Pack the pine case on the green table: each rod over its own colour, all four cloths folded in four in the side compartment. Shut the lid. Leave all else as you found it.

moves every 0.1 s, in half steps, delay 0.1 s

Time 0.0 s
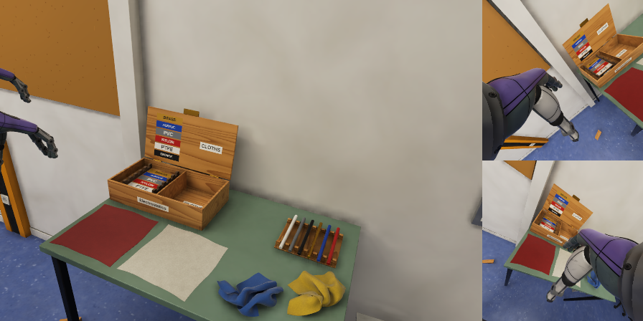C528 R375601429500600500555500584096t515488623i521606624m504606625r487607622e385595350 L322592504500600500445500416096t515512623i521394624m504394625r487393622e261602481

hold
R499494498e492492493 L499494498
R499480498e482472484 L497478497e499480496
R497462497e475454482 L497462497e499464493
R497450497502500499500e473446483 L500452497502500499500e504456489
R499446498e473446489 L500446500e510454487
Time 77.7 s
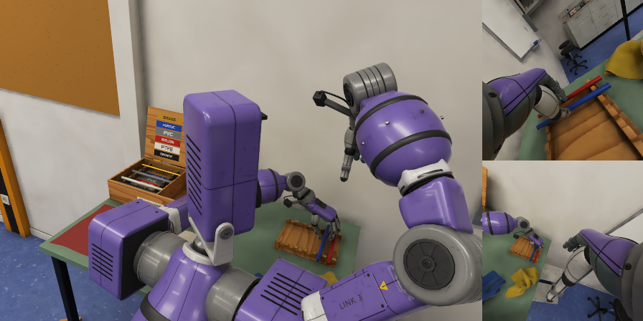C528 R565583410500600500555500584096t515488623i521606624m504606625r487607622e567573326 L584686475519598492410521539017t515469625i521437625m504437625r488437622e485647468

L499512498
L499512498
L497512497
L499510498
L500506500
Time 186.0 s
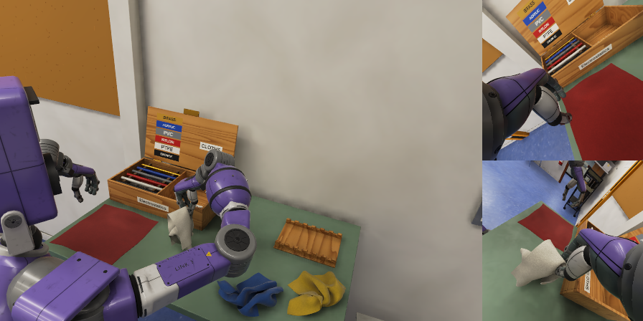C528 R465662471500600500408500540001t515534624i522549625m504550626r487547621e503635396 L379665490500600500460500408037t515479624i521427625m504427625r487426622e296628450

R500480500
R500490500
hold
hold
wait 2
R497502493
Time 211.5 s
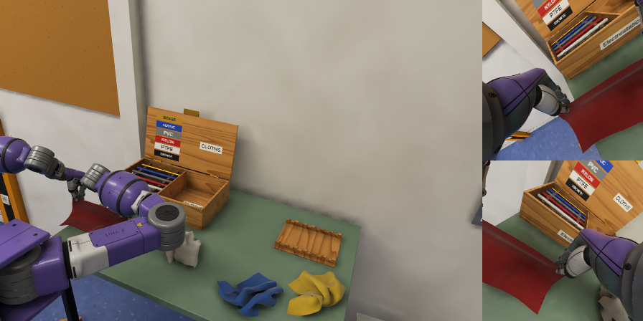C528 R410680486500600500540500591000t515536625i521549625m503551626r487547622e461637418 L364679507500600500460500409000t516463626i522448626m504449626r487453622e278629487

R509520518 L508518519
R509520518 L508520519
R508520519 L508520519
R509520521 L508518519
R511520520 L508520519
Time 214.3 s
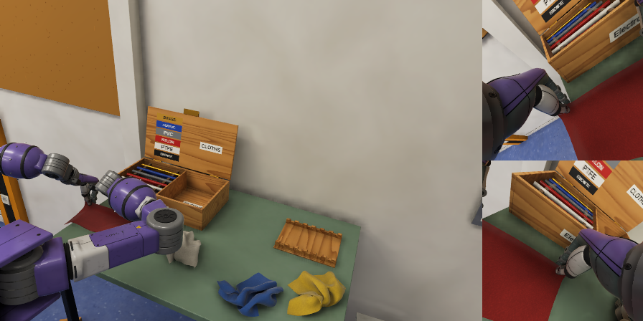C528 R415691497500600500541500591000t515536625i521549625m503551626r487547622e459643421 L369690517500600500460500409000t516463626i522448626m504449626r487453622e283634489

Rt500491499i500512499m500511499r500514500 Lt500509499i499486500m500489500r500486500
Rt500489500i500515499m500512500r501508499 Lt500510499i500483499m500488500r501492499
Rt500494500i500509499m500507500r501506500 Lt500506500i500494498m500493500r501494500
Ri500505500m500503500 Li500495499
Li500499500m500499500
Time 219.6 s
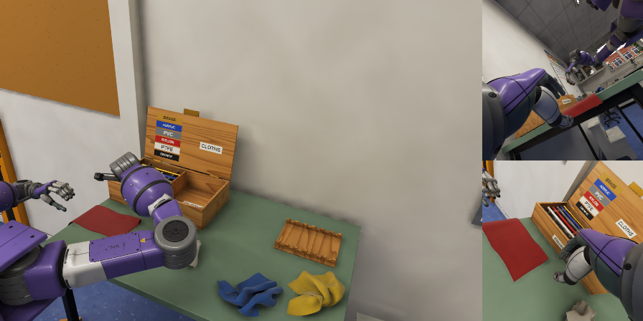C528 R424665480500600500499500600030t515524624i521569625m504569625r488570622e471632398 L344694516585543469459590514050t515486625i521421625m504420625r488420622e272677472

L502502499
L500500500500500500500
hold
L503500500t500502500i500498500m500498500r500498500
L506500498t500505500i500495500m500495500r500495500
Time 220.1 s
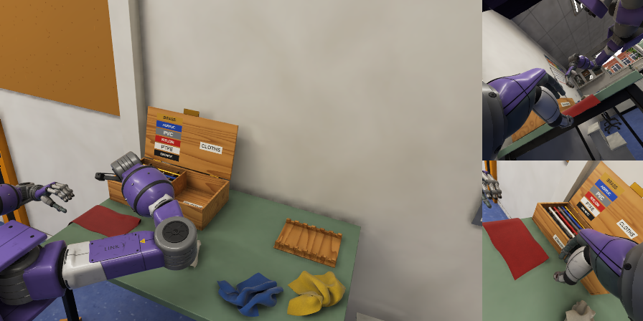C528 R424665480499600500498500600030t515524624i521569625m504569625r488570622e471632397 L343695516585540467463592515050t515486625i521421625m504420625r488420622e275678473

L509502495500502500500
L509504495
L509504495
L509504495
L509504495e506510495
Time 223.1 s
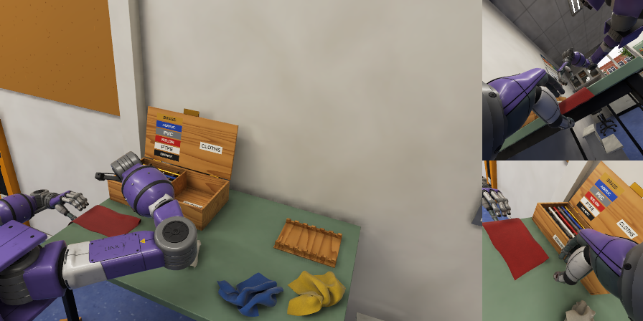C528 R424664480499600500498500600030t515524624i521569625m504569625r488570622e471632397 L359700508584540463463591517060t515491625i521416625m504415625r488415622e284689468

L512500496e506506495
L511500494e506506495
L509500495e506506495
L509500495e505508496
L512500496e505506496
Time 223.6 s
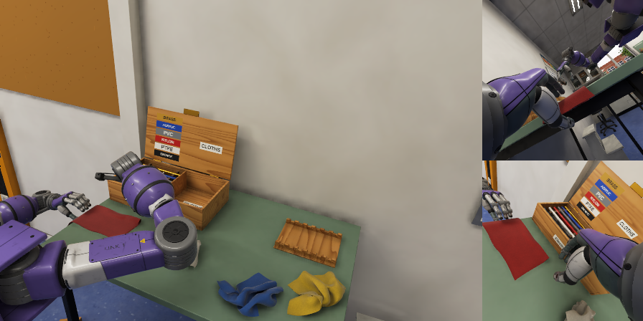C528 R424665480499600500498500600030t515524624i521569625m504569625r488570622e471632397 L362700507584540463463591516060t515491625i521416625m504415625r488415622e286691467

L512498496e505506496
L510498497
L509498495
L509496495
L505492496
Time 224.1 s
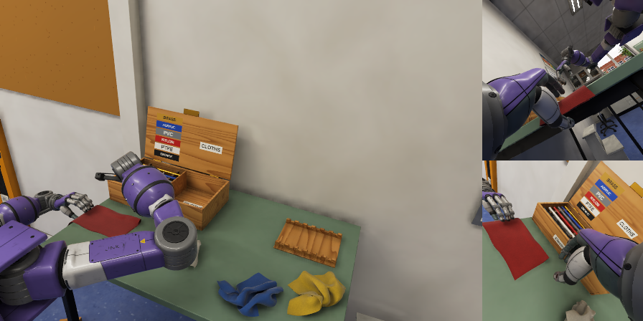C528 R424665480499600500498500600030t515524624i521569625m504569625r488570622e471632397 L365699506584540463463591516060t515491625i521416625m504415625r488415622e287692467

L502490499
L500488500
L500488500
L500488500
L500488500
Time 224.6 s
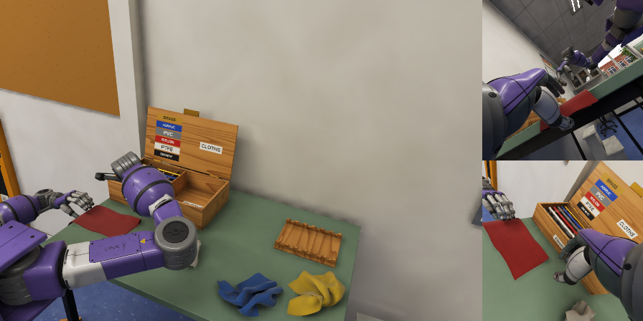C528 R424665480499600500498500600030t515524624i521569625m504569625r488570622e471632397 L366697506584540463463591516060t515491625i521416625m504415625r488415622e286692466

L500488500
L500490500
L500490500
L500488500
L500488500
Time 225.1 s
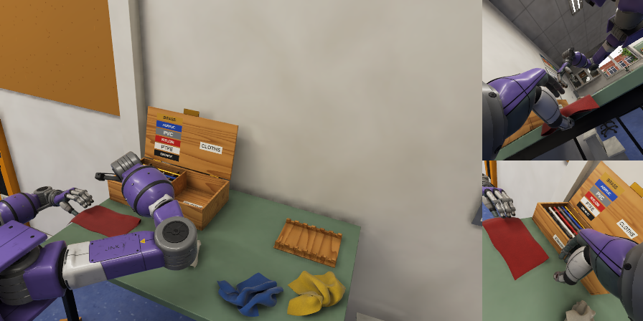C528 R424665480499600500498500600030t515524624i521569625m504569625r488570622e471632397 L366694506584540463463591517060t515491625i521416625m504415625r488415622e285691467

L500488500
L500492500
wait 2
L500500500
Lt500498500i500502500m500503500r500502500
L500502500t500495500m500501500r500506500
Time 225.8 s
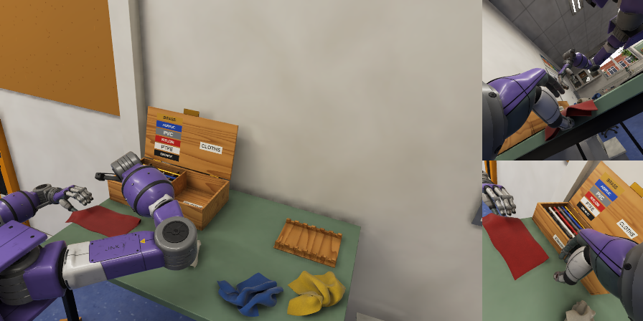C528 R424665480499600500498500600030t515524624i521569625m504569625r488570622e471632397 L366691506584540463463591516060t515491625i521416625m504416625r488415622e285691467

L498504501t500497500m500502500r500502500
L498504501t500498500i500501500r500505500
L498504501t500494500i500504500m500503500r500504500
L498504501t500496500i500505500m500505500r500503500
L498504501t500496500i500505500m500505500r500504500
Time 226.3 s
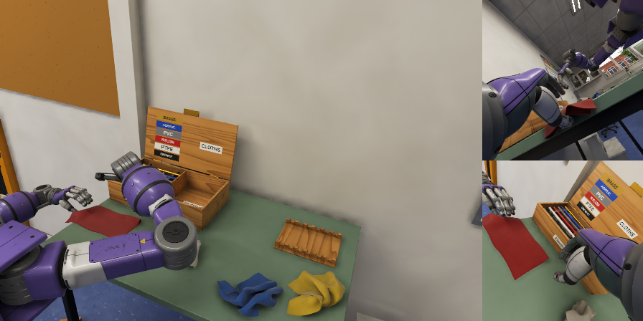C528 R424665480499600500498500600030t515524624i521569625m504569625r488570622e471632397 L365692506584540463463591516051t515485625i521420625m504419625r488422622e285691467

L496504501t500497500i500505500m500505500
L496504501t500498500i500501500m500501500r500504500
L498504501t500493499i500504500m500502500r500504500
L498504501t500497500i500505500m500504500r500505500
L498504501t500496500m500505500
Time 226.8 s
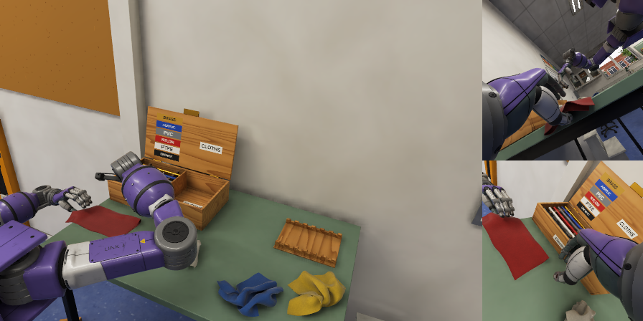C528 R424665480499600500498500600030t515524624i521569625m504569625r488570622e471632397 L365693506584540463463592516039t515479624i521425625m504424625r488427622e285691467

L497504500t500497500i500505500m500505500r500505500
L497504500t500496500i500505500m500505500
L498504501t500496500i500505500m500505500r500505500
L497504503t500496500i500505500m500505500
L498504501t500496500i500505500m500505500r500504500
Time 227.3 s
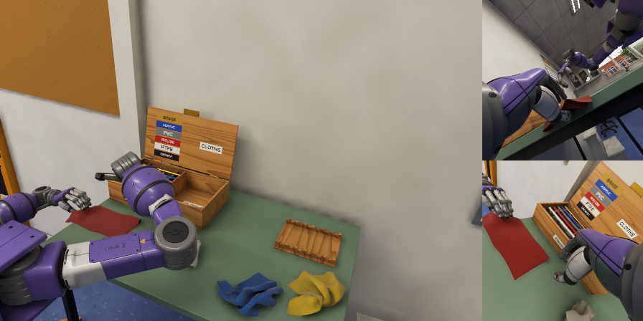C528 R424665480499600500498500600030t515524624i521569625m504569625r488570622e471632397 L364694506584540463463591516026t515474624i521434625m504432625r488434622e285691467

L498504501t500496500m500505500
L498504501t500496500i500505500m500505500r500505500
L498504501t500496500m500505500
L497504500t500496500m500503500
Lt500494499i500504499r500506500
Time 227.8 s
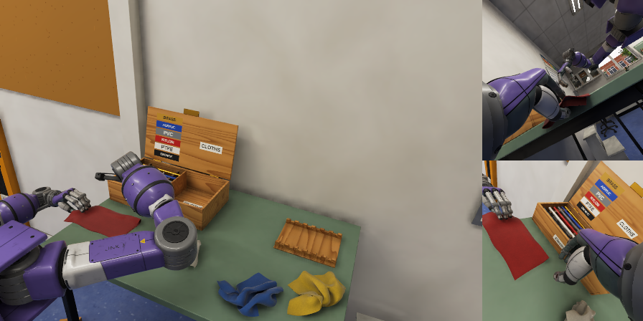C528 R424665480499600500498500600030t515524624i521569625m504569625r488570622e471632397 L363696507584540463463591516013t515469624i521440626m504440625r488440622e285691467

L498502501t501488497i500508498m500503499r500506500
Lt501486495i500509497m500504498
L500500500t500492497i500505498r500503499
Lt500498499i500502499m500502499
Lt499500500i500501500m500500501
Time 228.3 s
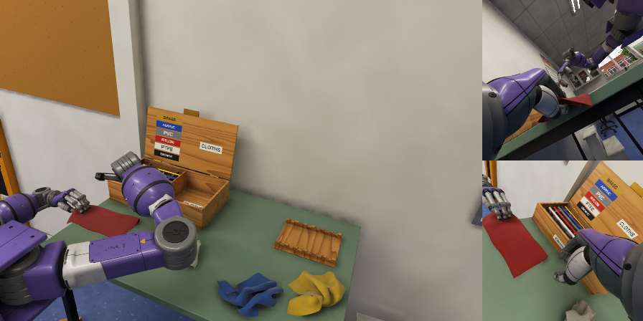C528 R424665480499600500498500600030t515524624i521569625m504569625r488570622e471632397 L363696507584540463463591516001t516460622i521445624m504443624r488447622e286691467

Lt500501501r500501500
L500502500t500496499i499503499m500501500
L497504500500500503500t500494498i499504499m500502499r500501500
L497504500r500501500
Li500505499
L500502500
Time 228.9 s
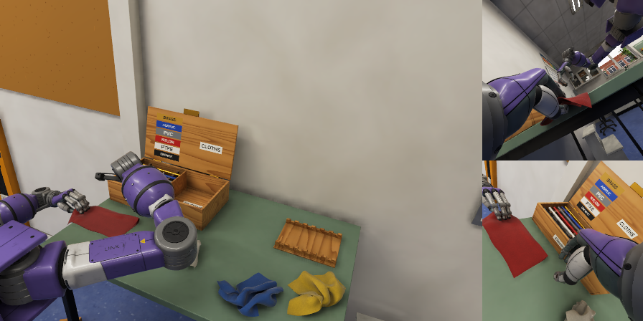C528 R424665480499600500498500600030t515524624i521569625m504569625r488570622e471632397 L363696507583541463462591516001t515461623i520446625m504444624r488448622e285691467

Lt501494498r500501500
Lm500502499
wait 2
R502500499 L500494500m500502500r500501500
R503498497 L503488500501498502500
R505496496 L503480500503498503500
R507496497500500497500 L502474499504500505500t501493498r500501500e484486505
R507496497 L503472497503500507500m500502499
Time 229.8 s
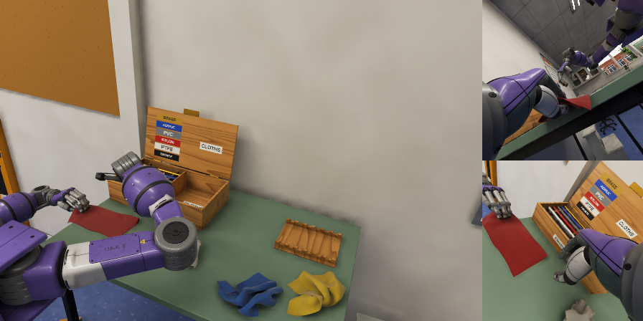C528 R424664479499600500498500600030t515524624i521569625m504569625r488570622e471632397 L363694507583543464461590517000t515461623i521446625m504445625r487449622e284691467

R507494497 L506470498502498509500i500505498
R511490494 L509464495504494512500
R514488489 L515454493507488518500
R516484487 L518448491506484523500
R516482487 L520444487506484523500
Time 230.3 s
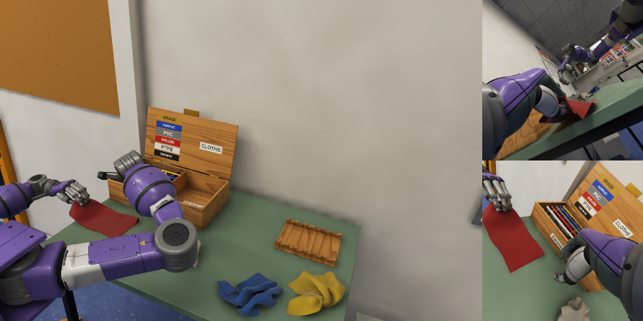C528 R427662478500600500498500600030t515524624i521569625m504569625r488570622e471632394 L365685506579553469450585518000t516461623i521446625m504445624r487449622e278686467

R516484487 L523444487506484523500e459454513
R516484487 L523444487507482525500e464446519
R516482487 L521446488507482525500e472444520
R517482489 L521444488507482525500
R516484487 L521446488504480525500
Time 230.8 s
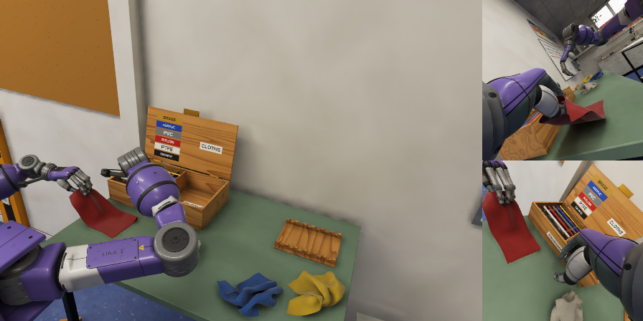C528 R431657474501600500498500600030t515524624i521569625m504569625r488570622e472630390 L371671503568572485429569514000t516461623i521446625m504445624r487449622e268674471

R516484487 L520446489503476523500
R512484490 L518448493500474523500
R509488492 L515454496498474520500
R509490492 L513456497495472517500
R509490492 L512458496495470517500
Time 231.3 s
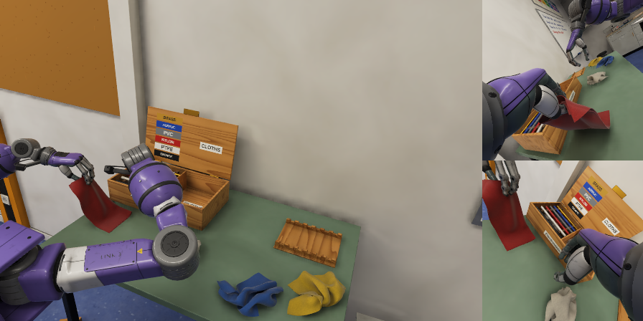C528 R435653471501600500498500600030t515524624i521569625m504569625r488570622e473629386 L375658501552585499415552498000t515461623i521446625m504445624r487449622e267658478

R509488492 L512458496495470517500
R509490492 L512460498496470514500
R508490494 L513460500496470514500
R507488492 L513460497495470517500
R508488491 L513460497495470517500
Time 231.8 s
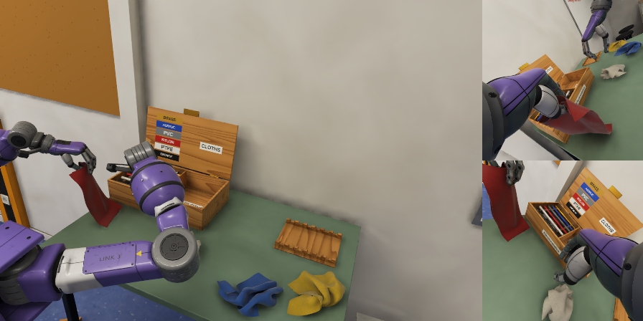C528 R437651469501600500498500600030t515524624i521569625m504569625r488570622e473629384 L378647501538592508412539472000t515461623i521446625m504445624r487449622e273649484

R509490492 L513460500495470517500
R508490494 L511460501497470515500e548446521
R508490494 L508462501496468514500
R506492495 L504466502494468512500
R505496496 L501470504495470509500
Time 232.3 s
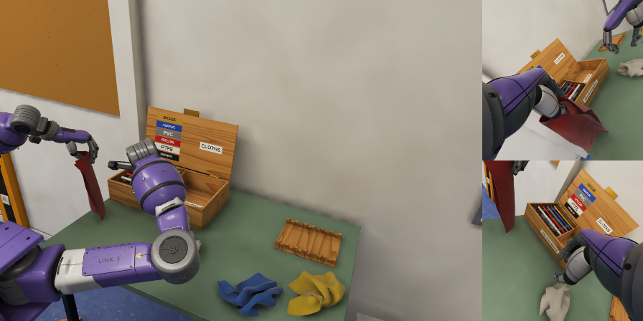C528 R439648467501600500498500600030t515524624i521569625m504569625r488570622e473628382 L380637501521597512420524446000t515461623i521446625m504445624r487449622e286636490

L501472507495470509500
L496474508493468508500
L495476509495466507500
L495478509494466505500
L495478509494468505500e519456495
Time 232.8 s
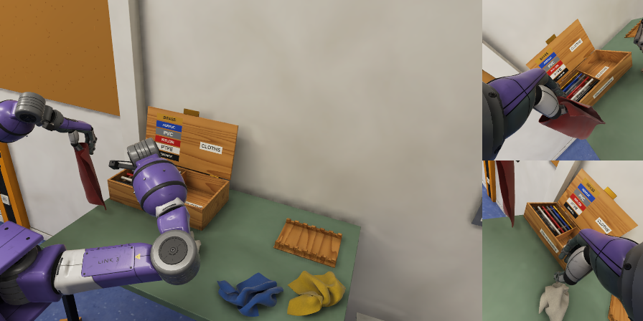C528 R440647467501600500498500600030t515524624i521569625m504569625r488570622e473628382 L379630503510599511438515423000t515461623i521446625m504445624r487449622e296626492

L495478509497468505500e514450492
L495482507497474505500e508456491
L495488504497482503500e509470492
L497492503498490501500e502484496
hold
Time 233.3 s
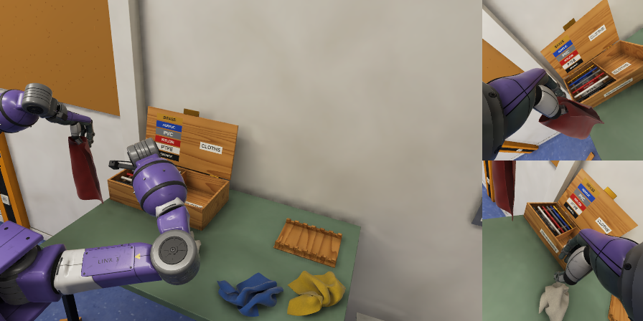C528 R440647467501600500498500600030t515524624i521569625m504569625r488570622e473628382 L378625505504600508459509409000t515461623i521446625m504445624r487449622e300615490

hold
R500500500
hold
hold
hold
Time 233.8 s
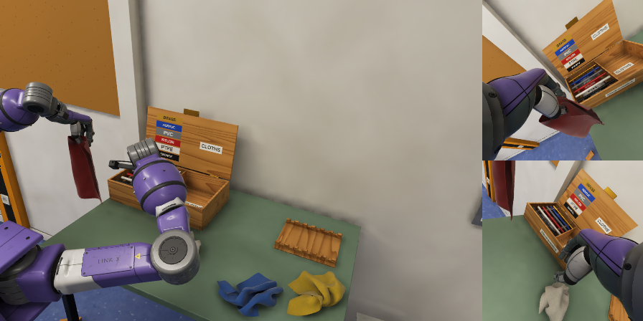C528 R440647467501600500498500600030t515524624i521569625m504569625r488570622e473628382 L378624505504600508460509409000t515461623i521446625m504445624r487449622e300614490

hold
hold
hold
hold
hold
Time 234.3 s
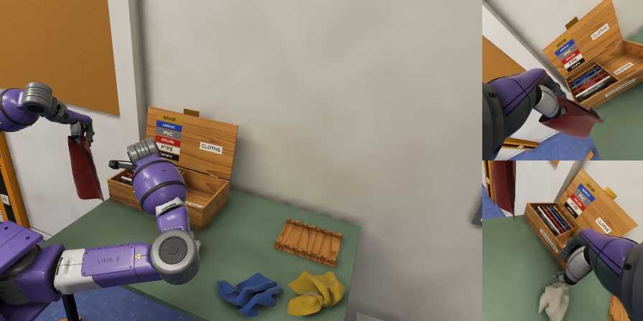C528 R440647467501600500498500600030t515524624i521569625m504569625r488570622e473628382 L378624505504600508460509409000t515461623i521446625m504445624r487449622e300614490

hold
hold
hold
hold
hold
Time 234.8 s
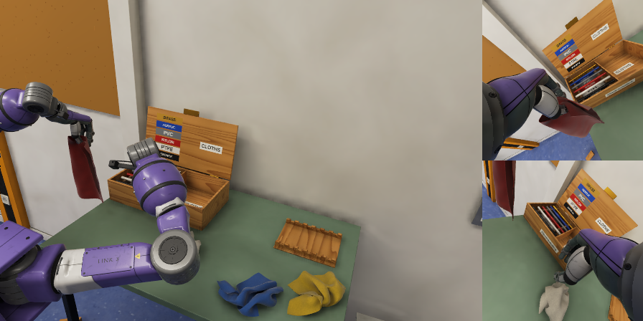C528 R440647467501600500498500600030t515524624i521569625m504569625r488570622e473628382 L378624505504600508460509409000t515461623i521446625m504445624r487449622e300614490

hold
B500499500
B501496500
B502492500
L503500500 B502488501
B502484501
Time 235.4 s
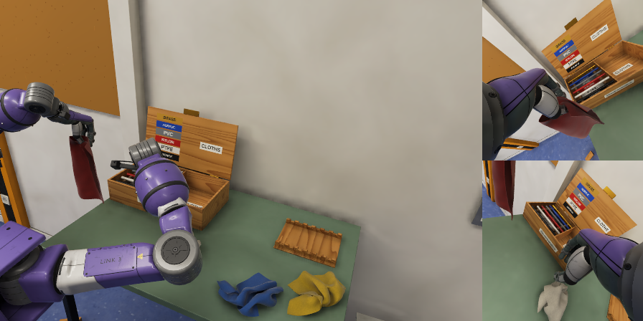C528 R442647466501600500498500600030t515524624i521569625m504569625r488570622e475628381 L380624505504600508460509409000t515461623i521446625m504445624r487449622e302614489

B503481501
B504478501
B505474501
B506472501
B506469501
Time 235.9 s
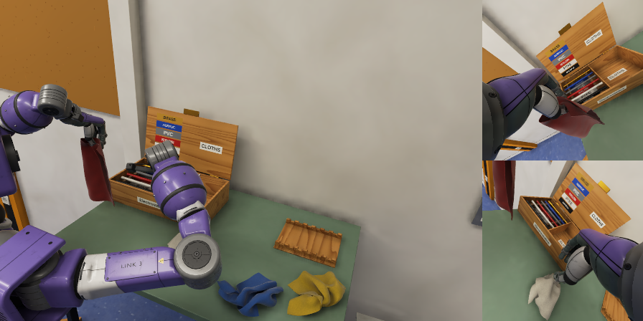C528 R453647464501600500498500600030t515524624i521569625m504569625r488570622e485628379 L391625502504600508461509409000t515461623i521446625m504445624r487449622e312614486

B506467501
B506466501
L500500500 B507464501
B507462502
B507461502
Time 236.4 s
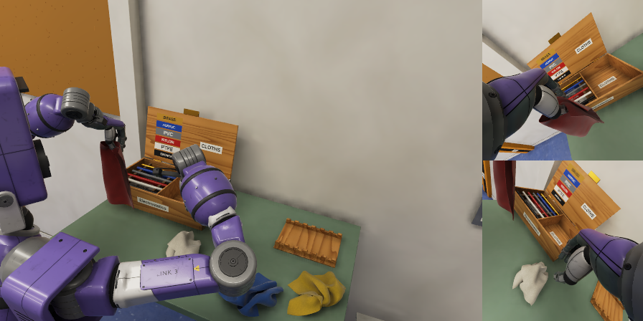C528 R471647460501600500497500600030t515524624i521569625m504569625r488570622e503628375 L408624498504600508461509408000t515461623i521446625m504445624r487449622e329614482

B507461501
B508461501
B508462502
B507463502
B506464501
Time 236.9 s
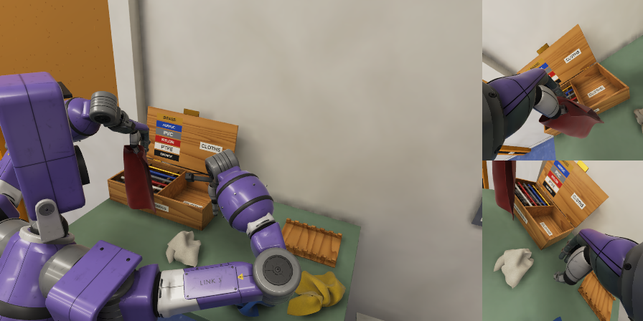C528 R492647456500600500497500600030t515524624i521569625m504569625r488570622e524628371 L429625493503600508462509408000t515461623i521446625m504445624r487449622e349614477

B506465501
B506468501
B506469501
B506472501
B505475501
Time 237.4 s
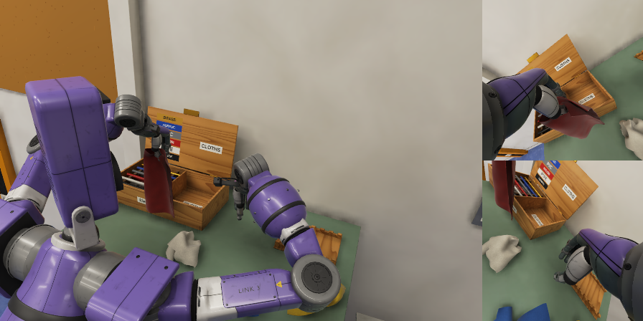C528 R509647452500600500496500600030t515524624i521569625m504569625r488570622e542628368 L446625489503600508462509408000t515461623i521446625m504445624r487449622e367614472

B504478501
B503481501
B503486501
B502489501
B501493500
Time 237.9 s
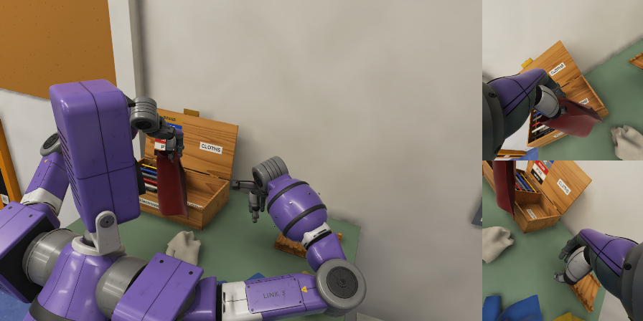C528 R519647450500600500496500600030t515524624i521569625m504569625r488570622e553628366 L456624487503600508462509408000t515461623i521446625m504445624r487449622e378614470

hold
hold
hold
hold
hold
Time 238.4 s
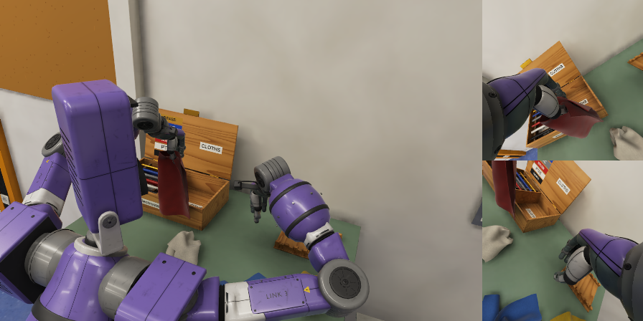C528 R520647450501600500496500600030t515524624i521569625m504569625r488570622e555628365 L456625487504600508462509408000t515461623i521446625m504445624r487449622e379614469

hold
hold
hold
hold
hold
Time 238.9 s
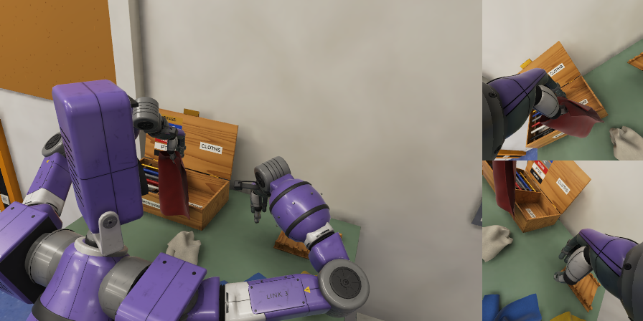C528 R520647450501600500496500600030t515524624i521569625m504569625r488570622e555628365 L457625487503600508462509408000t515461623i521446625m504445624r487449622e379614469

hold
hold
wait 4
L499492506
L500484513e495482494
L498474520500502500500e492474491
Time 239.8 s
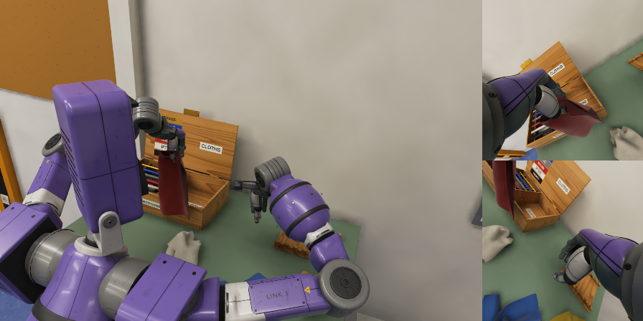C528 R520647450501600500496500600030t515524624i521569625m504569625r488570622e555628365 L457624487503600508462509408000t515461623i521446625m504445624r487449622e379614469

L499468524e495476491
L500466528500502500500
L502468532500504500500
L506474536
L511482542
